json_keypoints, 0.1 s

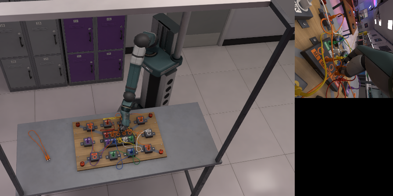R 577 344 91, 45 -16 -88, 42 91 5, 0, tips 16 37 123, 16 58 124, 7 45 62. Base. Camera 1314 1243 1846, -46 -44 -77, -76 64 10
{"arm": {"points": [523.1, 363.0, 197.2, 572.4, 334.9, 90.9, 580.8, 353.1, 91.9], "thumb": [16.2, 36.9, 123.4], "index": [15.9, 58.2, 124.5], "middle": [6.6, 44.8, 62.5]}, "base": [0.0, 0.0, 0.000]}

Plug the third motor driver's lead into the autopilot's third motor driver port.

{"arm": {"points": [521.1, 363.6, 189.0, 570.5, 335.5, 82.8, 578.9, 353.6, 83.8], "thumb": [16.9, 47.8, 119.7], "index": [17.5, 48.5, 121.2], "middle": [6.5, 44.9, 63.2]}}
